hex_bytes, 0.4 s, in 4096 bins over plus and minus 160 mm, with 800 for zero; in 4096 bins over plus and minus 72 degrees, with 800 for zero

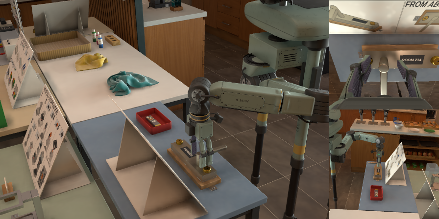R 90 739 1036, 0 100 0, -43 0 90, 68. Base. Camera 1621, -2 47 88, 100 4 0

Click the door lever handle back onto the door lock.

76B8404B080080080000E800800800
